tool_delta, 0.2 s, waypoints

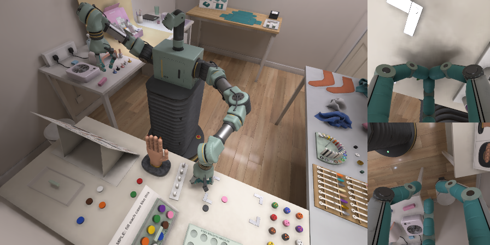R -380 522 860, 1 100 0, -92 1 -40, 28, tips 0 -22 147, 19 11 147, -19 11 146. L 126 826 390, -1 100 -1, -86 -1 -51, 1, tips 0 9 132, 8 -4 132, -7 -4 131. Base. Camera 844, 4 73 68, 100 -6 0

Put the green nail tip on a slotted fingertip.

R500500500500500500501i500500500m500500500 L500500492500500500499t500500500i498501499m501501499 B500500500
